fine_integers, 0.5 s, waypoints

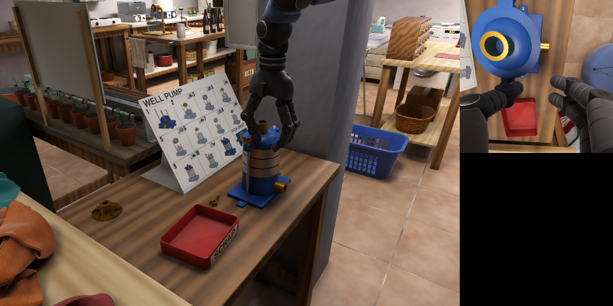R 393 -705 206, 1 0 -100, -64 77 -1, 40, tips 0 -32 176, 15 30 178, -15 31 178. Base. Camera 682 -2 554, -23 -86 -46, -96 26 -1
39340,-70453,20604,-10602,29502,-72,3952,0,-3163,17623,1517,3022,17792,-1517,3055,17795,0,0,0

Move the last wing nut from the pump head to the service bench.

43618,-71966,20543,-10635,29498,27,3842,0,-3130,17677,1517,2824,17789,-1517,2857,17792,-7,-2,-4
